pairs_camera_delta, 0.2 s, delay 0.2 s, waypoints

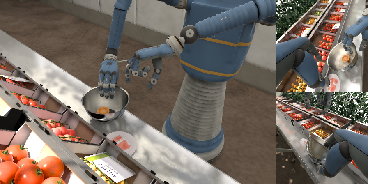R -160 14 1338, -4 100 0, -1 0 -100, 50, tips 26 37 198, 37 112 199, 7 113 199, -22 113 193. L 7 -51 1082, -30 89 33, 95 27 14, 54, tips 26 -20 198, 27 -129 200, 11 -70 119, -18 -65 106. Camera 1731, 3 -81 -59

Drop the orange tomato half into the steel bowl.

R: position x=+2 y=-58 z=-22 rotation rx=-0.8 ry=+0.1 rz=+0.1 grip=+1 thumb thumb_x=+0 thumb_y=+0 thumb_z=+0 index index_x=+0 index_y=+1 index_z=+1 middle middle_x=+0 middle_y=+0 middle_z=+0 ring ring_x=+0 ring_y=+0 ring_z=+0 | L: position x=+0 y=+0 z=+0 rotation rx=+0.0 ry=-0.1 rz=-0.3 grip=+1 thumb thumb_x=+0 thumb_y=+0 thumb_z=+0 index index_x=+0 index_y=+0 index_z=+0 middle middle_x=+0 middle_y=+0 middle_z=+0 ring ring_x=+0 ring_y=+0 ring_z=+0
